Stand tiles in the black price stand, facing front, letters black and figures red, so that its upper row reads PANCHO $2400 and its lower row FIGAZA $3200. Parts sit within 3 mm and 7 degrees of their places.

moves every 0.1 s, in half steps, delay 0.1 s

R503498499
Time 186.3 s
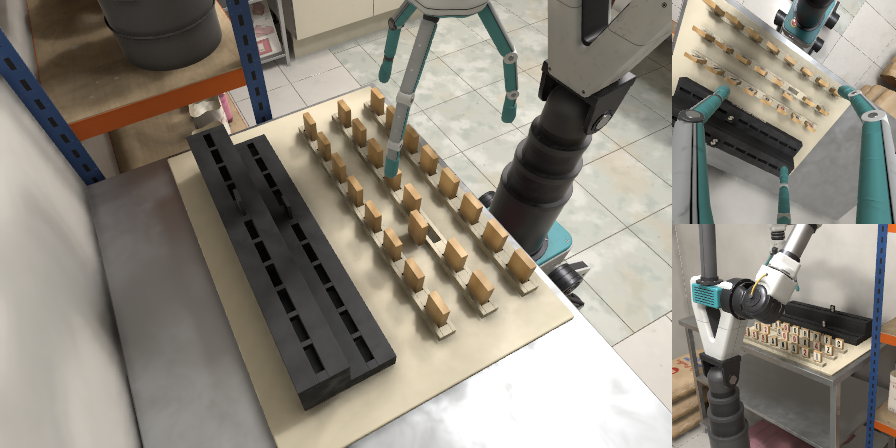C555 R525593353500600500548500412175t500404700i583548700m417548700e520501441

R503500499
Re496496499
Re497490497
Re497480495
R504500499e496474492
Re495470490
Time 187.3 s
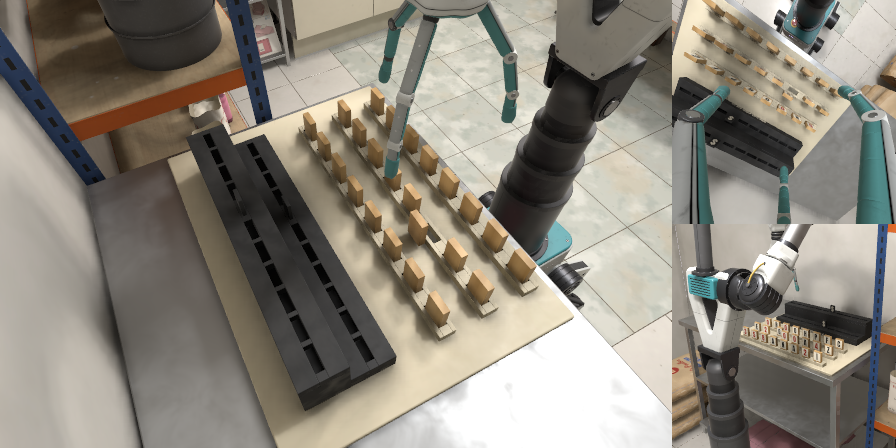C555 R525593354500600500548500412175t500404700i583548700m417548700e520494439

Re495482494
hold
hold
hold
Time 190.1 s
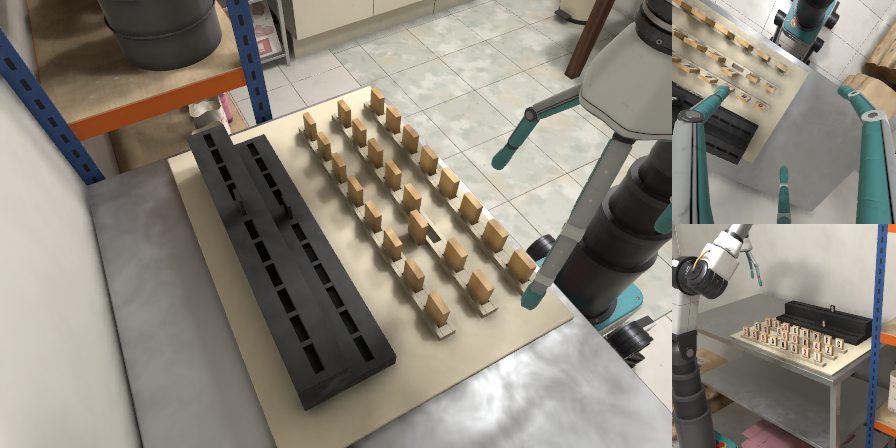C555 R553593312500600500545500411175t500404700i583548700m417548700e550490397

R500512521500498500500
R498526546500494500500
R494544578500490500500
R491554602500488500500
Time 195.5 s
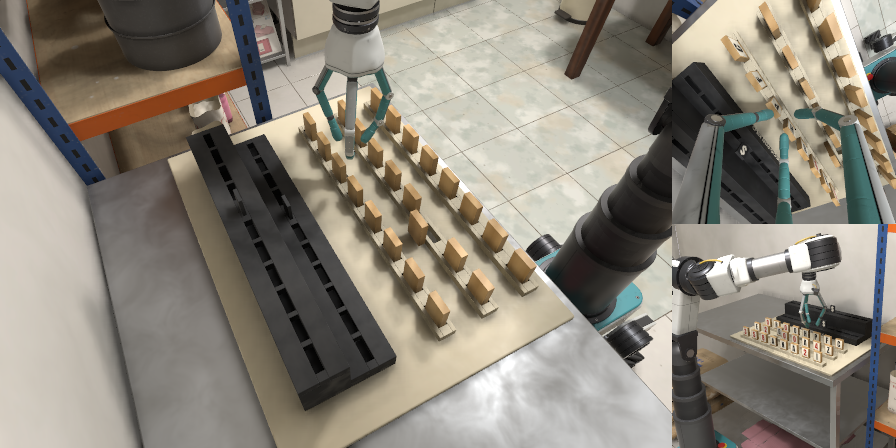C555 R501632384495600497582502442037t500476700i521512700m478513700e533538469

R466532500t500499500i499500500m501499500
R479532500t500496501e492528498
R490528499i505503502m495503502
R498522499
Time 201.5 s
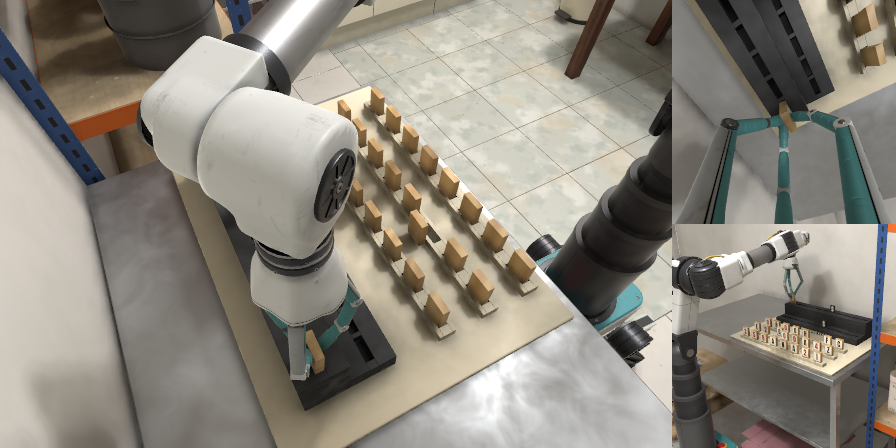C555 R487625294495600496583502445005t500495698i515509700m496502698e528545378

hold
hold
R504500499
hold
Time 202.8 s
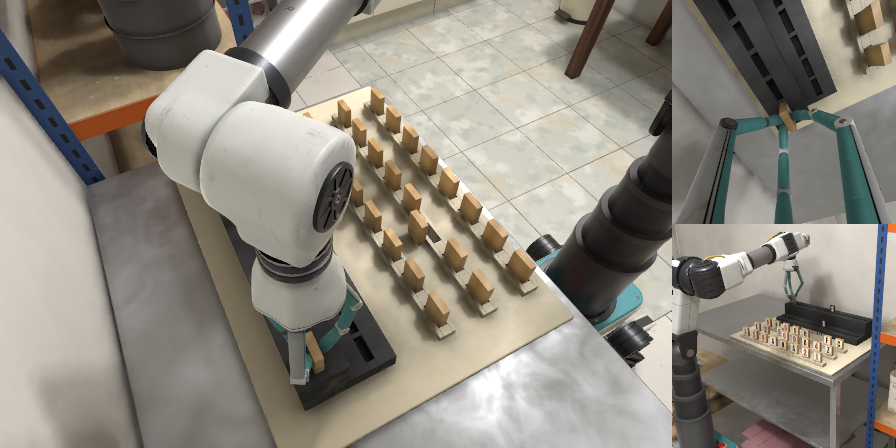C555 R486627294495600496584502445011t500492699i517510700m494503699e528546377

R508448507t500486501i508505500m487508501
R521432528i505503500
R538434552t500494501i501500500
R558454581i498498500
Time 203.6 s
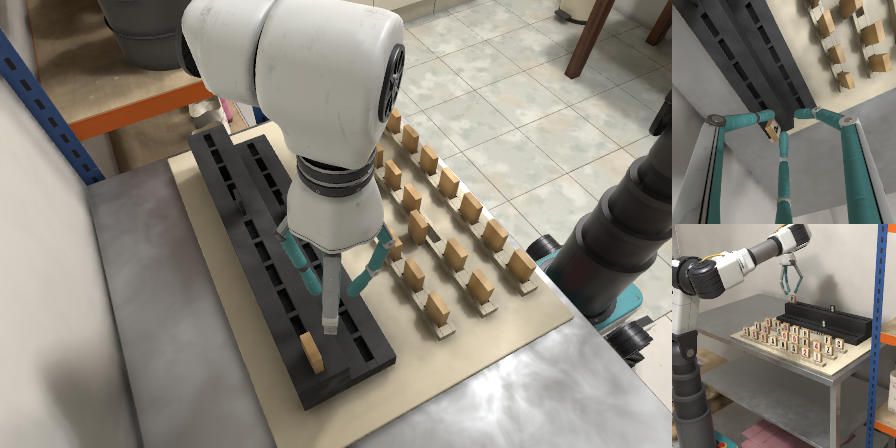C555 R496616308494600496583503445035t500477700i521512699m480511699e524534397

R589530623e488490618
R589532623e492496617
R587530622e497498615
R587532622e503498610
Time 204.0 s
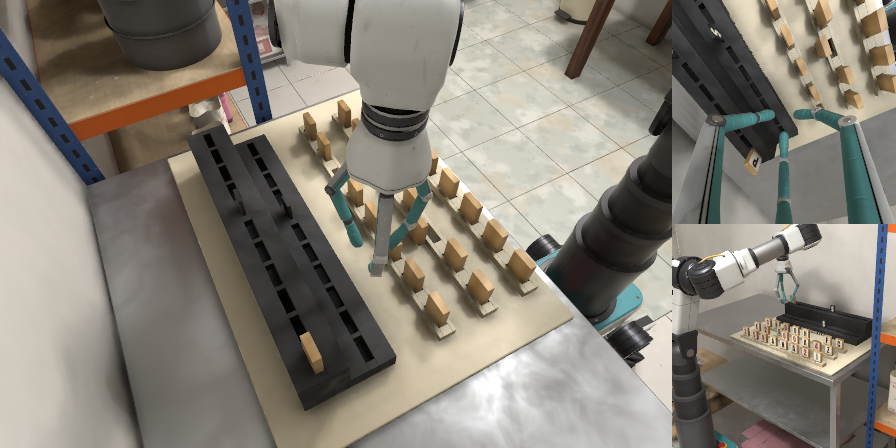C555 R509621326493600496583503445034t500477700i520512699m480512699e522530416

R588530620
R588532620
R588532620
R587532622
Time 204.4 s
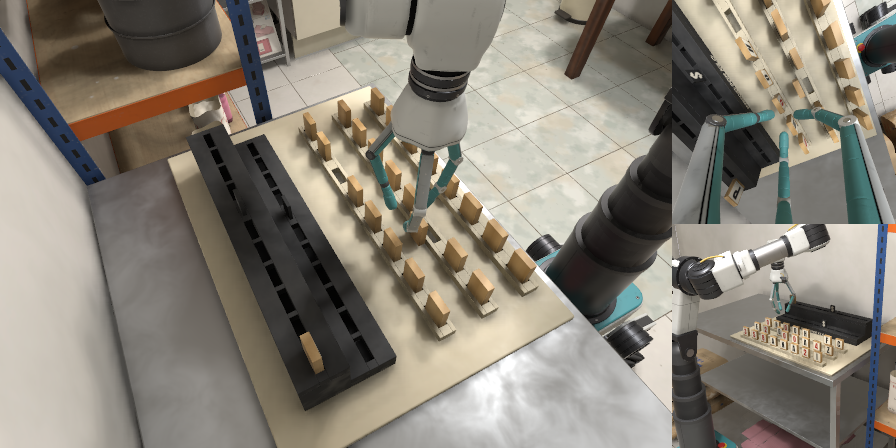C555 R522626345494600496583503445034t500477700i520512699m480512699e523530433

R586534620
R582538612e522522595
R573542601502502501500e521522584
R554546574e515520559
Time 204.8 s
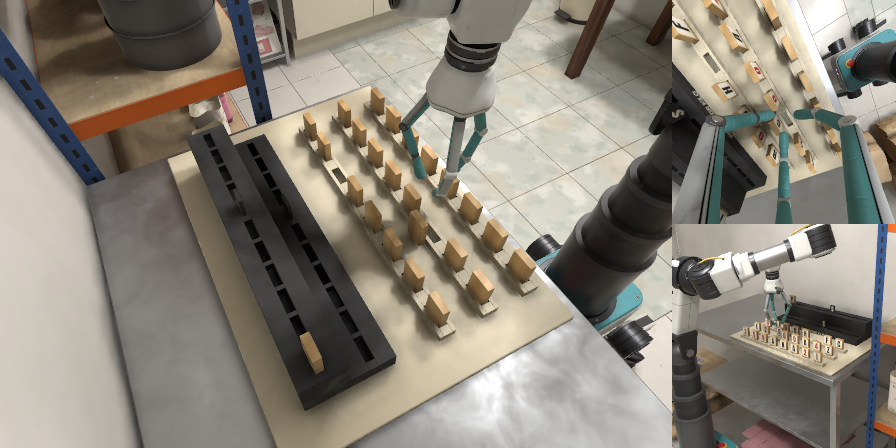C555 R535632363494600496583503445034t500477700i520512699m480512699e526533450

R536546545
R519534521
hold
hold
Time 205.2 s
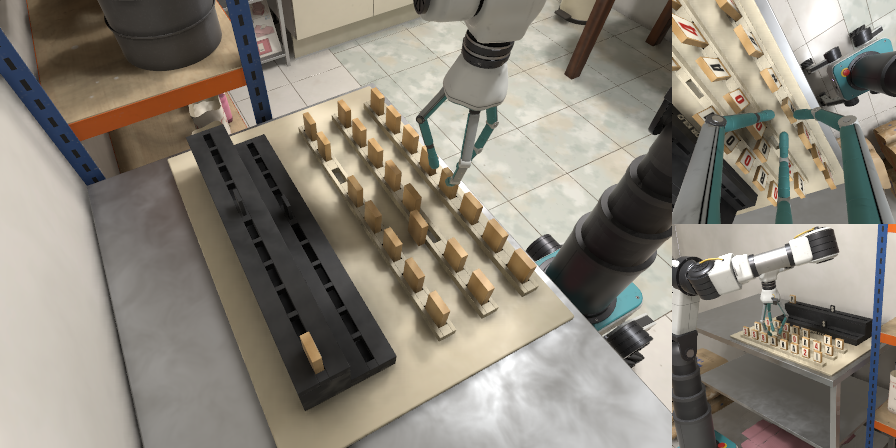C555 R542639373493600497583504444034t500477700i520512699m480512699e527535456

hold
hold
hold
R502512501t500505500i496498500m503498500
R504524501
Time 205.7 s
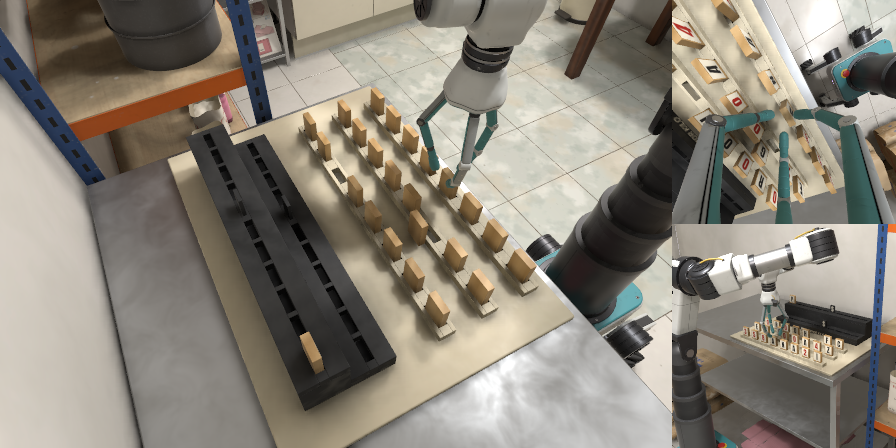C555 R542640373493600497583504444034t500477700i520512699m480512699e527536456

R504528501500502500500t500505500i496498500m503498500
R503522499t500505500i496498500m503498500
R503512499t500505500i496498500m503498500
R501506498500500500500t500505500i496497500m503498501
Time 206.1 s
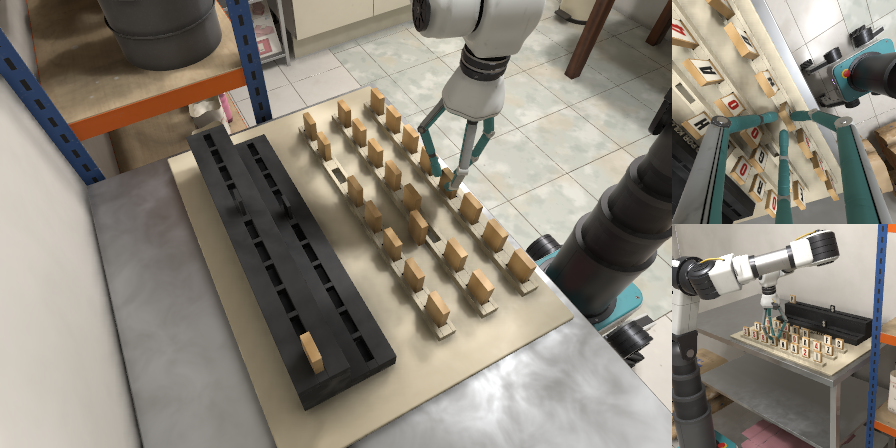C555 R542643373494600497583504444023t500483700i515509699m483509699e526537455

Rt500505500i496497500m503498501
R499500497t500500499i501500500m504498500
Rt500499500m505497500
R499498496m505497500
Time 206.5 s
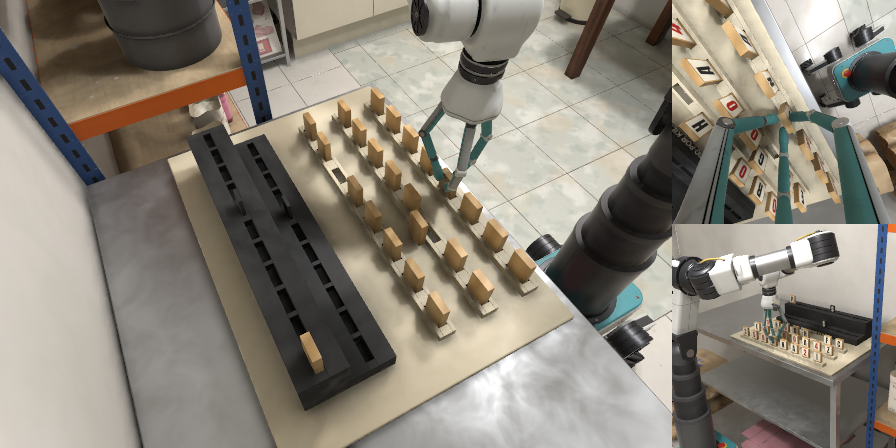C555 R542644373494600497583503444016t500488700i514508700m487507700e526538455

Rm505498500
Rm506498500
R503494499t500506498i493496497m506497497
R503488499t500511496i486492495m512494494
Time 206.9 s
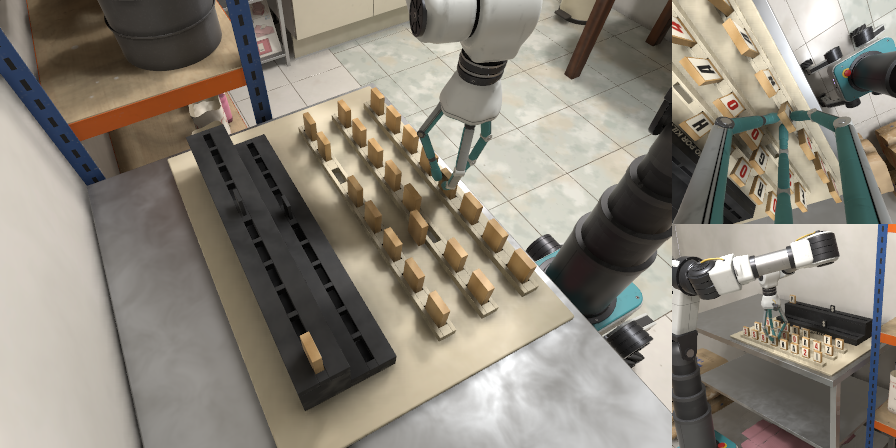C555 R541644373494600497583503444014t500486700i516509700m492504700e526538454

R501464498t500514495i481490493m516492492
R496440492i481490493
R479414472e511466504
R459404449e506458481
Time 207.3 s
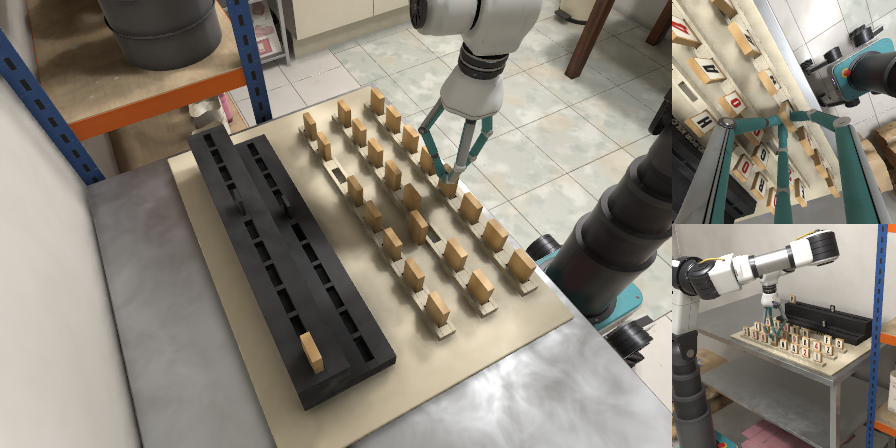C555 R541641373494600497583503444006t500493698i514508699m495500698e527537455

R437412421i483489493e496460455
R421430399e486470431
R410450386e479486414
R404462379498498499500e480492405
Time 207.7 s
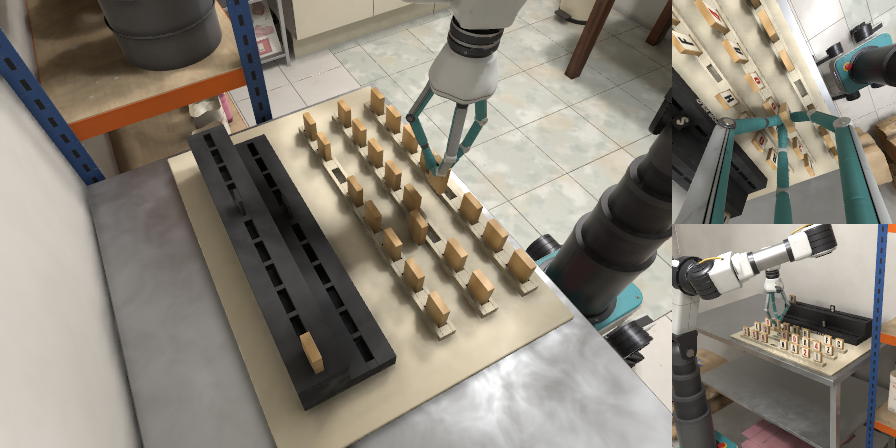C555 R533628364494600497583504444006t500493698i514508699m495500698e526530450

R403470377
R400474378
R400474378
R400476378
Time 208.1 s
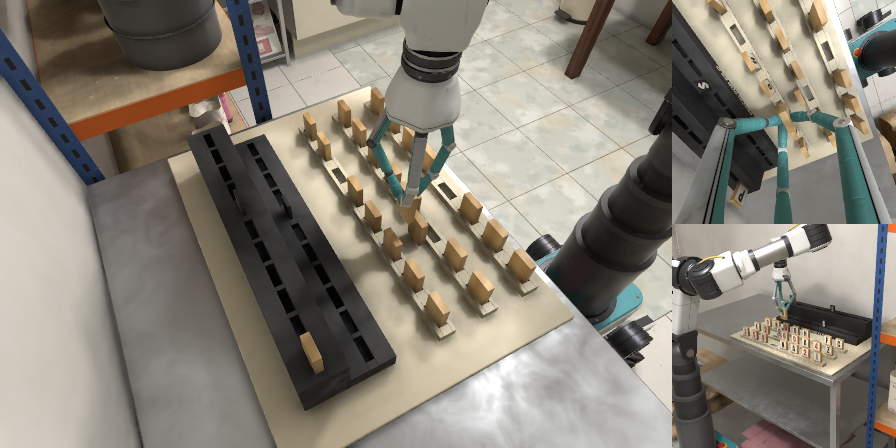C555 R517623345495600497583503444006t500493698i514508699m495500698e523529434

R401474376
R400476378
R401476376
R402480379497498501500
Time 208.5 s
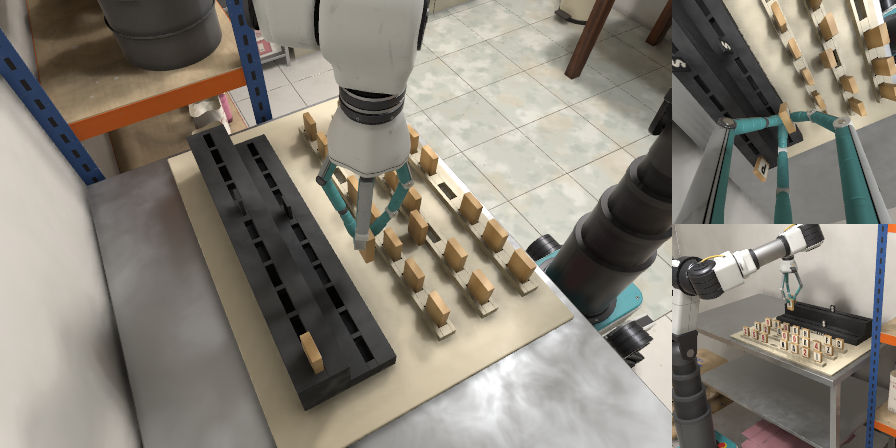C555 R501619327495600497583502444006t500493698i514508699m495500698e521532416

R410488387i483488493
R420498401m515495494
R443516429
R465528457
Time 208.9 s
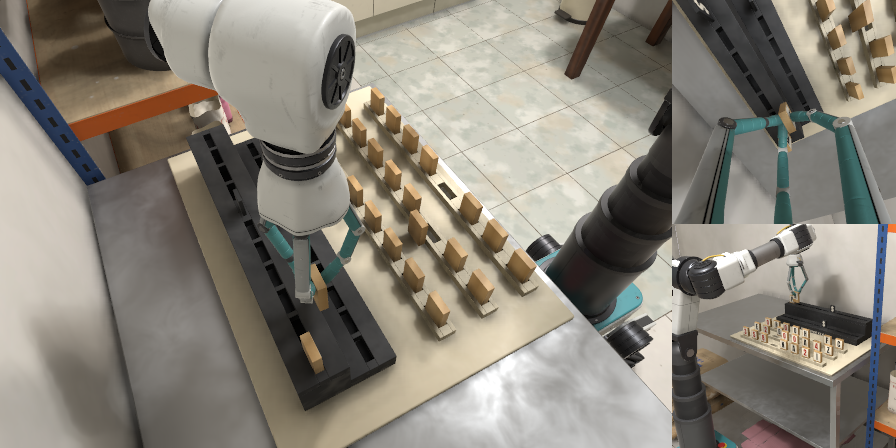C555 R487617309496600496584501445006t500493698i514508699m496500698e523537395

R483526480i482489493
hold
hold
hold
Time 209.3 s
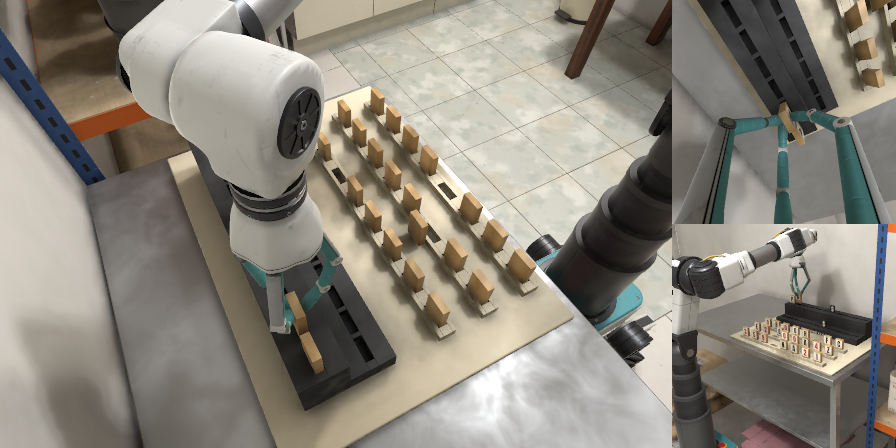C555 R482621304495600496584502445006t500493698i514508699m496500698e524542388

hold
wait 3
R506498500m514496494
hold
hold
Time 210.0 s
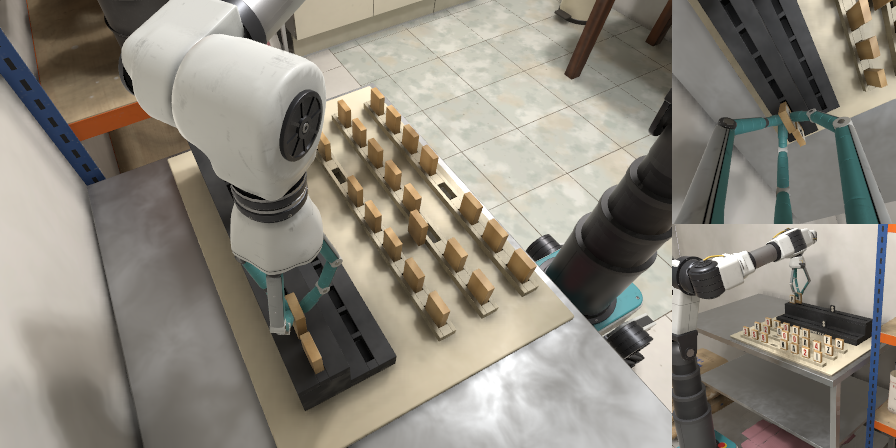C555 R482622304495600496584502445006t500493698i514508699m496500698e524542388

hold
R502496501
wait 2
R504500499
R504504499500498500500
R504508499500496500500
R504512501
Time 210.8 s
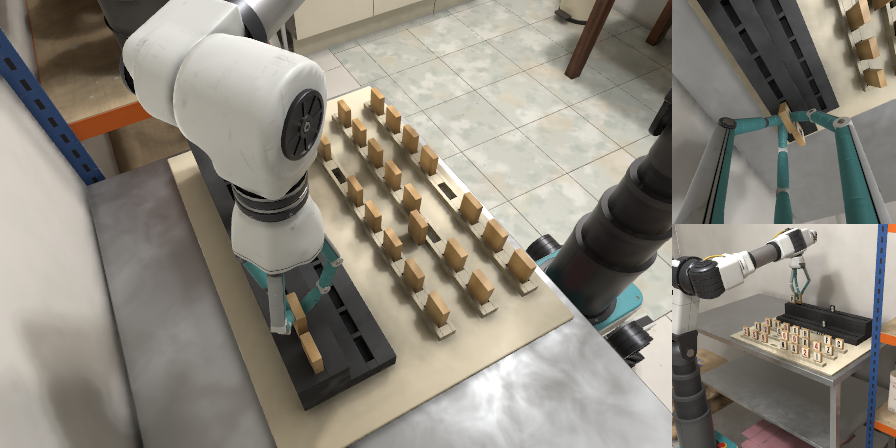C555 R482622304495600496584502445006t500493698i514508699m496500698e524542388

R504512501
R504514499
R503514499
R503514499
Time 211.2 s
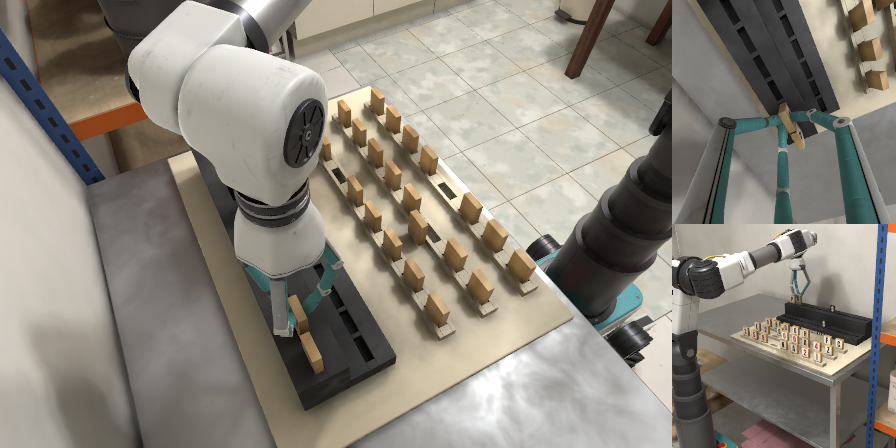C555 R482624304495600496585502447006t500493698i514508699m496500698e524543388

R503512499
R504508499
hold
hold
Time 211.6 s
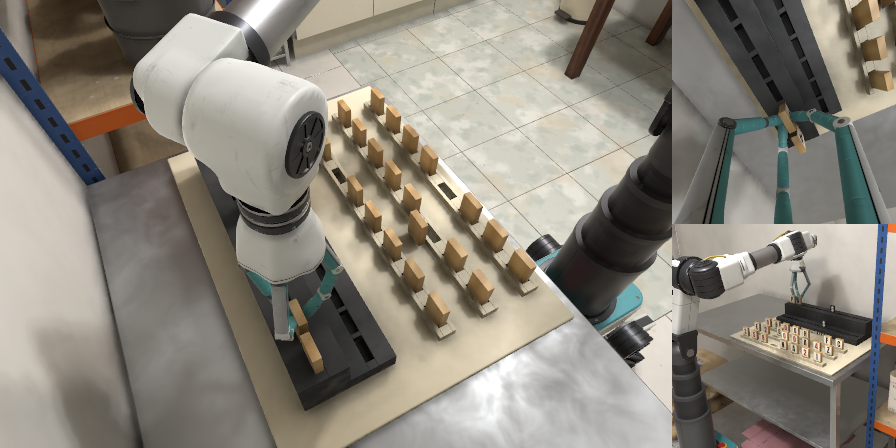C555 R482626304495600496585502447006t500493698i514508699m496500698e524544388

hold
R502498501t500507497i486491494m511497495
R500498500t500503499i495497498m504499498
Rt500499500i501500500m499500500
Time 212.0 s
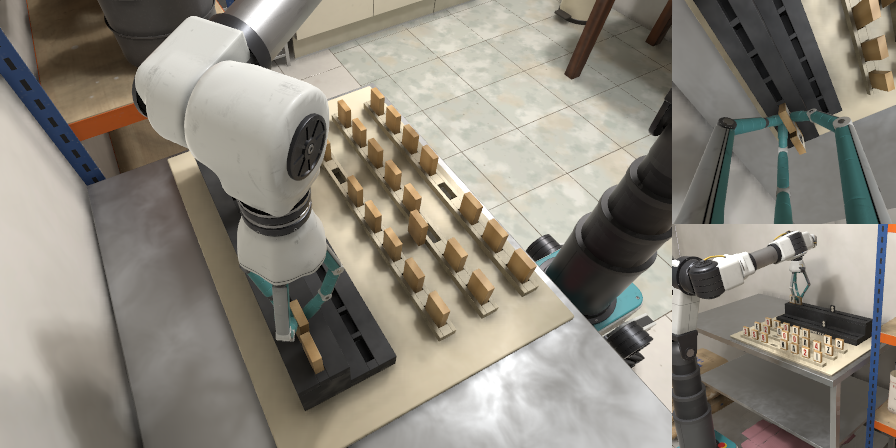C555 R482627304495600496585502447006t500493698i514508699m495500697e524544388

Rt500499500i501500500m499500500
Rt500498500i501500500m499501500
R504492499t500498500i501501500m498501500
R504472501t500494500i504502499m495504500
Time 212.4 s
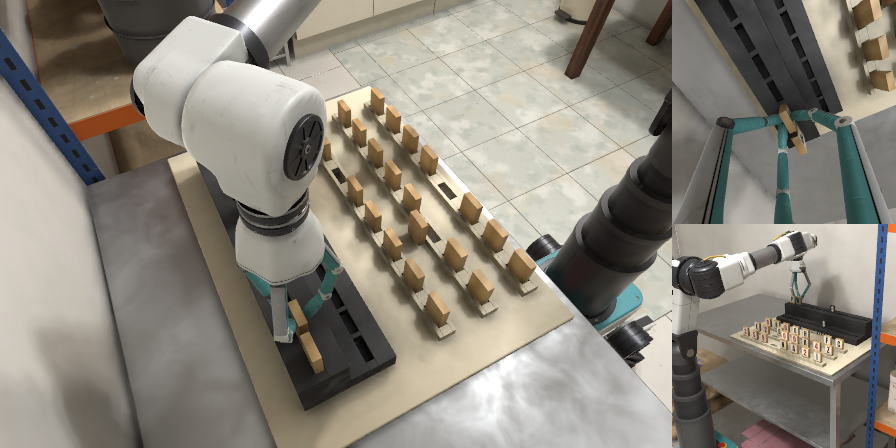C555 R482627304495600496585502447011t500490698i517509700m494501698e524545388

R508448507t500488501i508505500m487509501
R521432528i506504500
R537434554t500493501i502501500m492506501e490442564
R557456585502502501500i498499500e484444602
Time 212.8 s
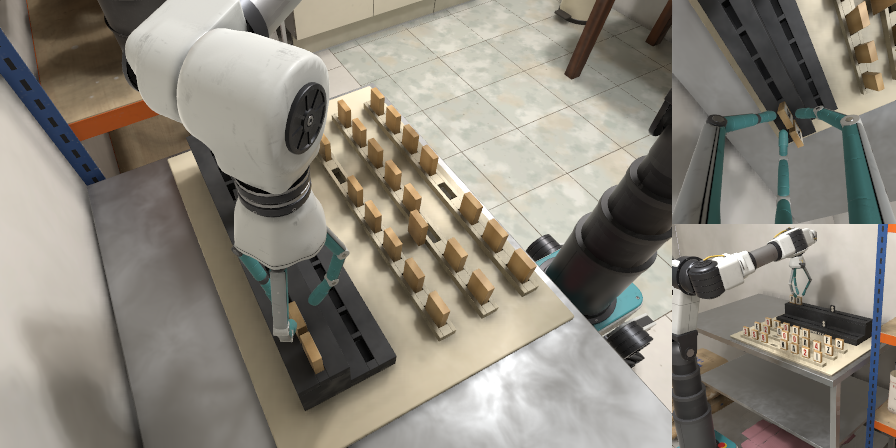C555 R483620306495600496585502447034t500479699i523514699m481510699e524541390

R571480608i497498501e483450625
R579506622i498499500
R582518627
R583526627
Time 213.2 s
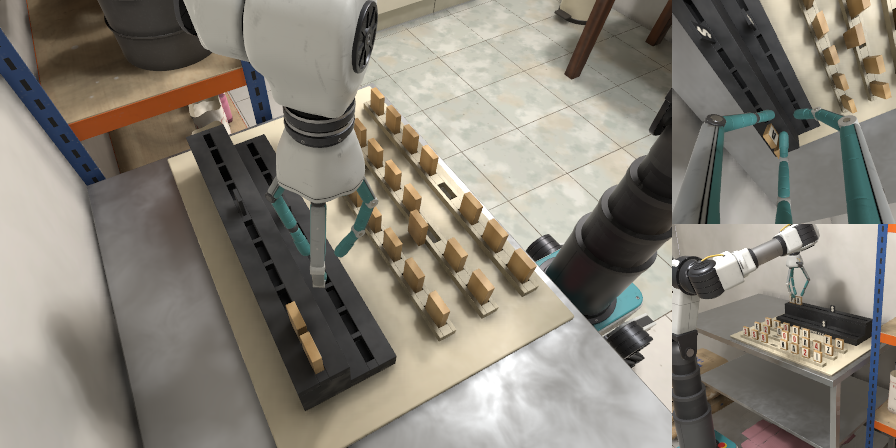C555 R493617322494600496584503446034t500477699i521512700m480511699e522533407

R586530626
R584530625
R586532626503502499500
R584530625
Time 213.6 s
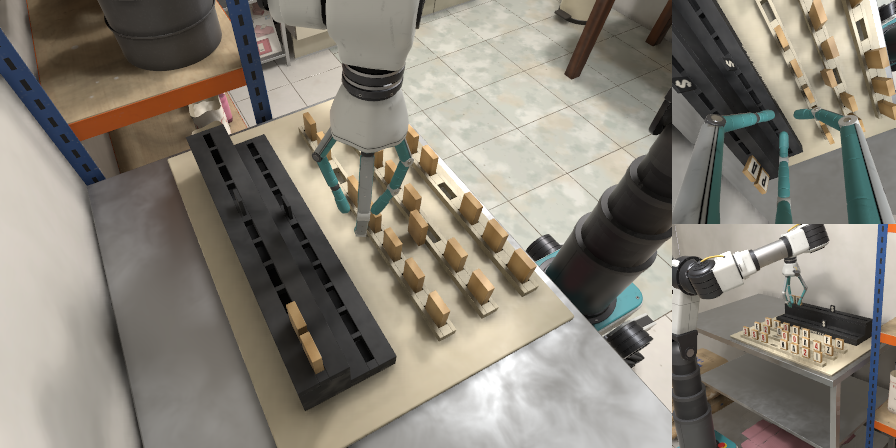C555 R505622341494600496584503446034t500477699i521512699m480511699e522531428

R584530625e523508620
R584530625
R584530625
R584532625
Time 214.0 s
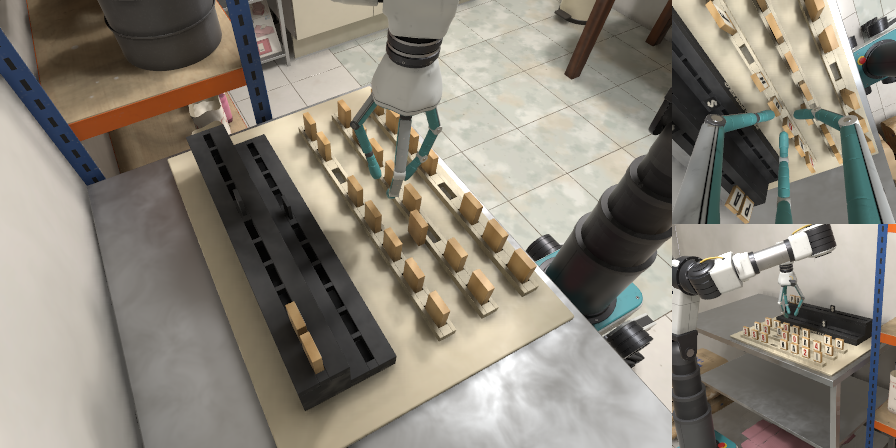C555 R518627360494600496584503445034t500477699i521512699m480511699e525532447

R583534623
R578538617502502501500e549534618
R570542604
R553546578
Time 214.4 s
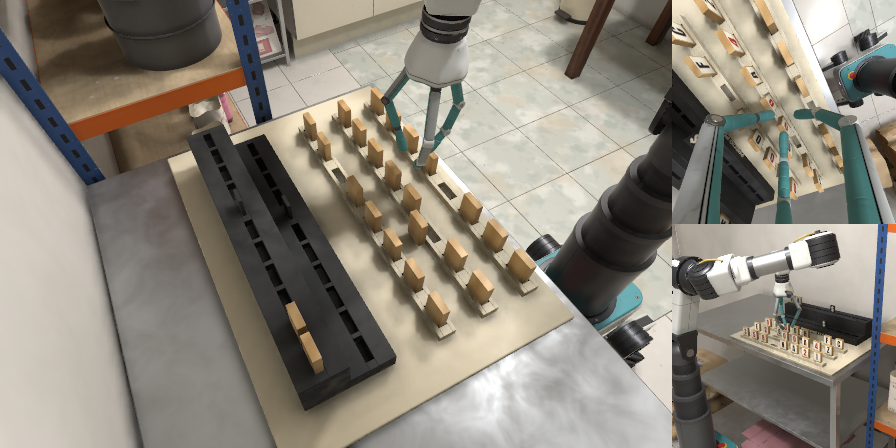C555 R530633379494600496583503445034t500477699i521512699m480511699e531537465

R535546547
R518534523e510532528
R510520507
hold
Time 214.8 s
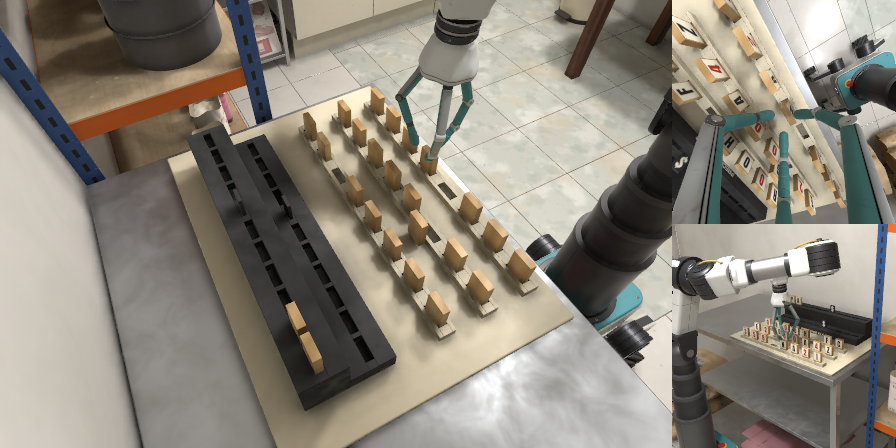C555 R535639387493600497583504444034t500477699i521512699m480511699e535541474

hold
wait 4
R501498498
hold
hold
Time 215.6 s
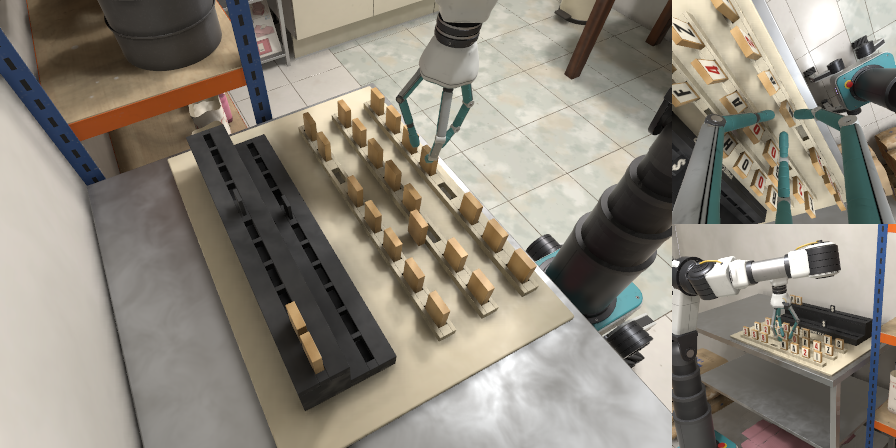C555 R535640387494600497583504444034t500477699i521512699m480511699e535543474

hold
hold
R503510499t500504500i496498500m503498500
R503522499500502500500
R503528499t500504500i496498500m503498500
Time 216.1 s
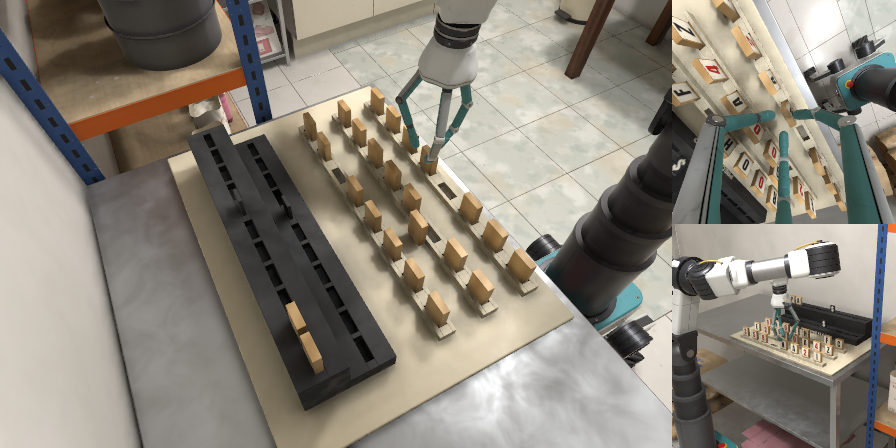C555 R535641387494600497583504444030t500479699i519511699m481510699e535543474

R503524499t500504500i496498500m503498500
Rt500504500i496498500m503499500
R501504498t500504500i496498500m503499500
Rt500504500i496498500m503499500
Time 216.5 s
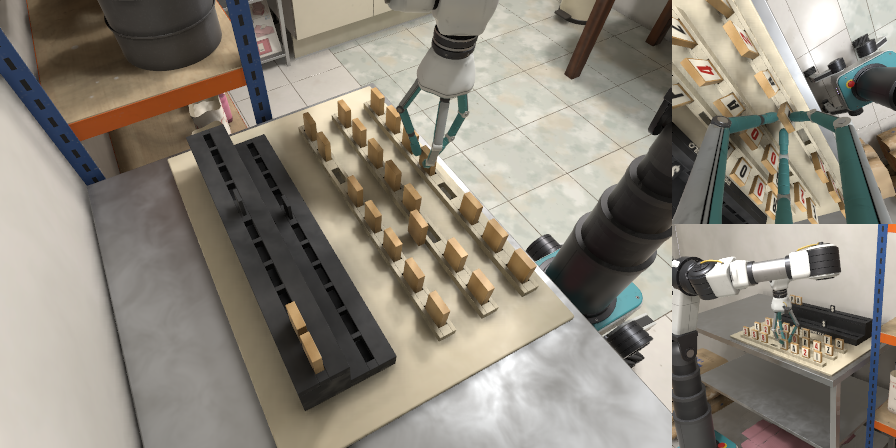C555 R535644387494600497583504444020t500484699i514508699m485508699e534544473

R499498497t500504500i501500500m503498500
Rt500504501i501500500m503498501
R499498497t500505500m503498500
Rt500505500m504498500
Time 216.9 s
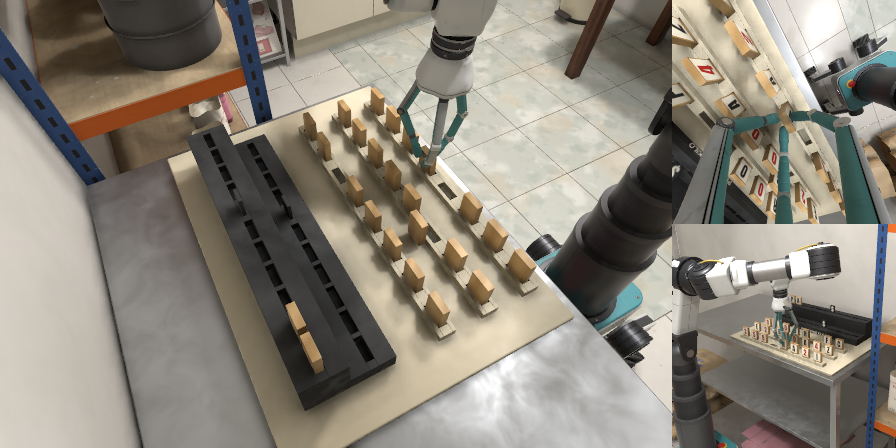C555 R534644387494600497583504444015t500489700i515509700m489506700e534544473

Rt500506500m504498500
R503496499t500506499m504498500
R503490497t500505499m504498500
R503470497m504498500
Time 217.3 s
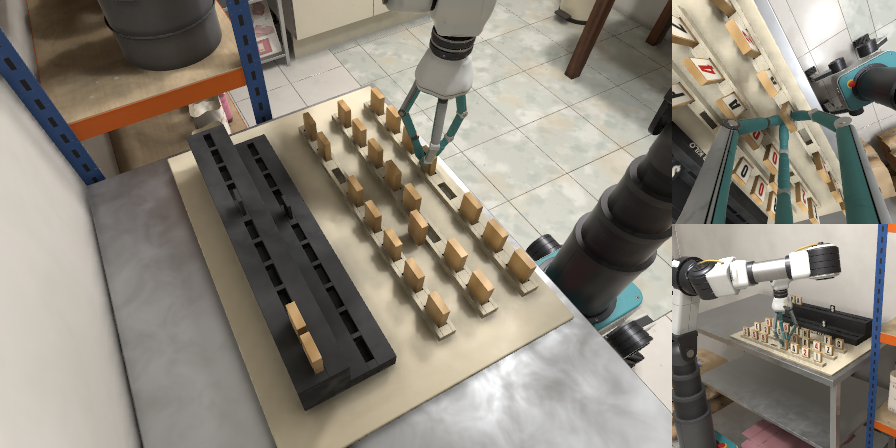C555 R534644387494600497583504444010t500494700i517510700m493504700e534544473

R500446494t500501500m501499500
R486420477t500506498i491494497m507496497
R470406455t500512495i485491494m513492493e495458482
R449412429t500515493i481488492m517490491e479454447
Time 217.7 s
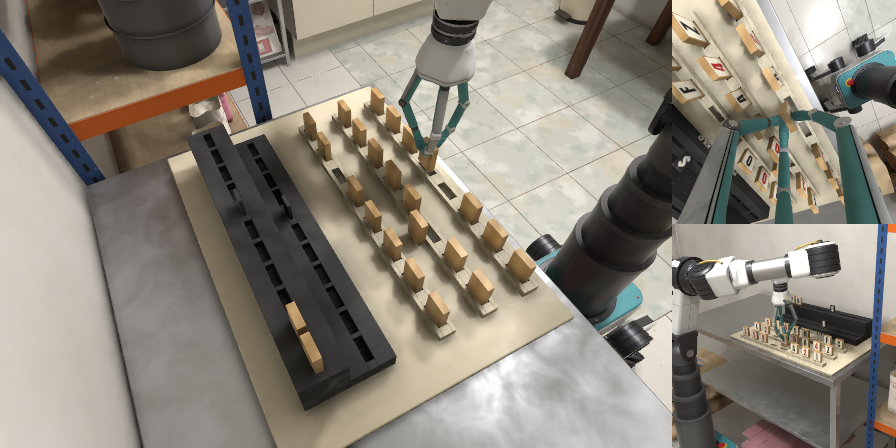C555 R533636386494600497583504444007t500495700i516510700m495503699e535542473

R433426407500498500500t500514494e469454425
R423448394e462464408
R417462385i481489493e461474399
R415472383e462482394
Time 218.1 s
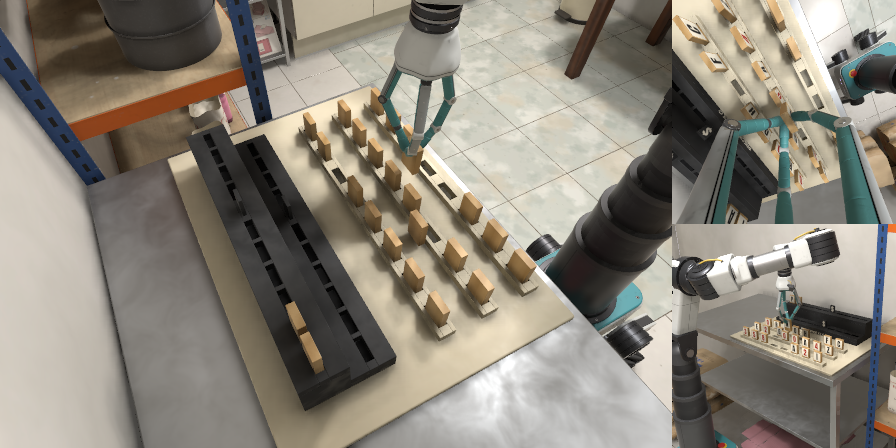C555 R523626372494600497583503444005t500496699i515510700m496503699e530535463

R414476382e466488395
R415478383i482488493e470494390
R414478382e474498389
R415478383497498501500e479502388
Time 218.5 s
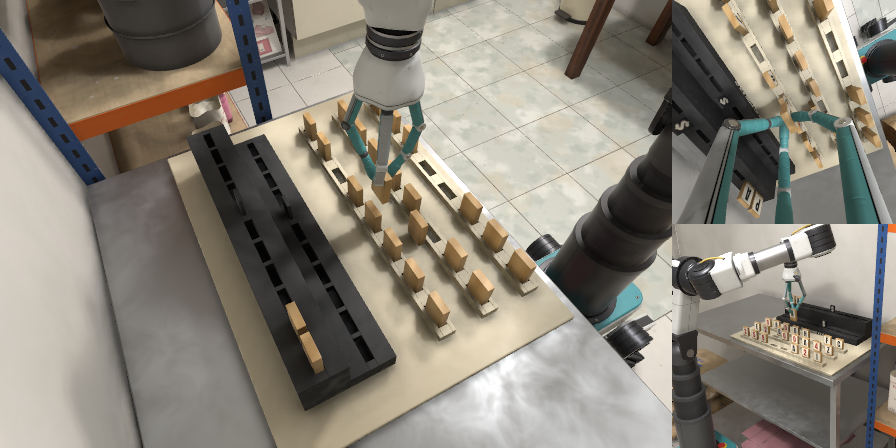C555 R509622355495600498583503444005t500496699i515510700m496503699e524532445

R414476382
R415478383
R414476382
R415480383
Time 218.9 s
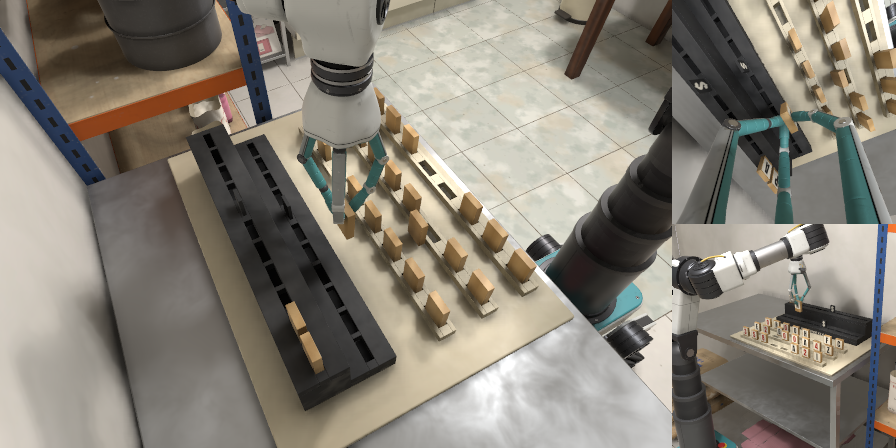C555 R495619337495600497583503445005t500496699i515510700m496503699e521532427

R415482383
R424492394
R435502408
R455518437
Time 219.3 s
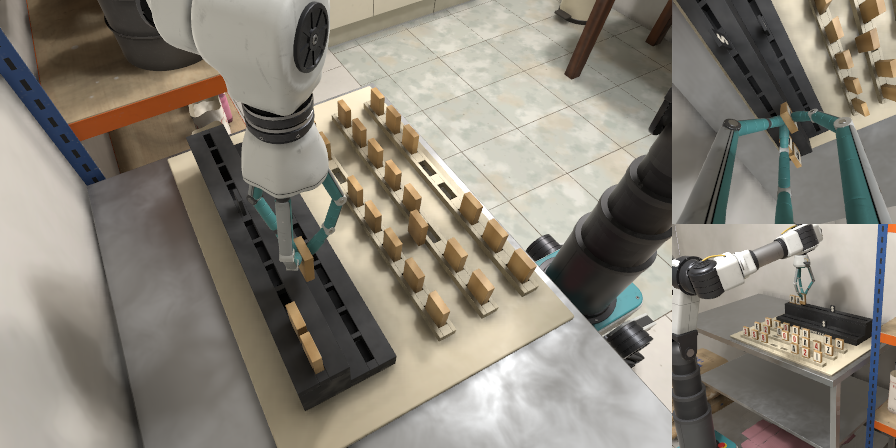C555 R482617320495600497584502445005t500496699i515510700m496503699e521536406

R474528464
R490524484
R497514495499498502500
hold
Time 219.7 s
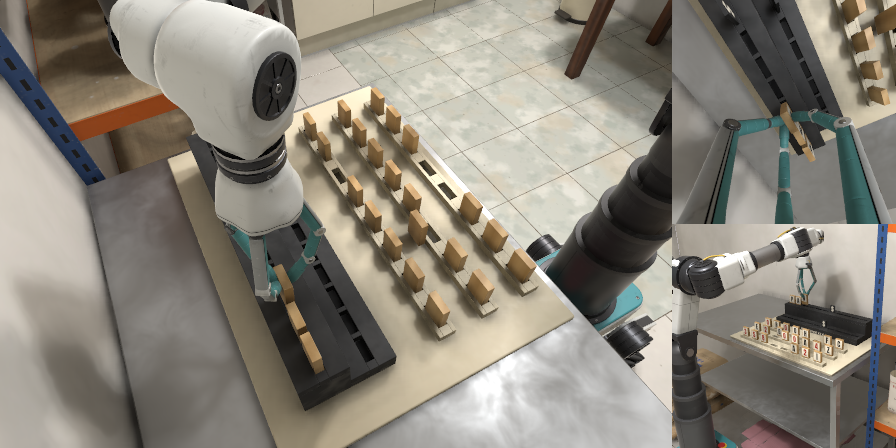C555 R477621314495600497584503445005t500496699i515510700m496503699e522541396

hold
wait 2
R503500499
R502504501
R502508501
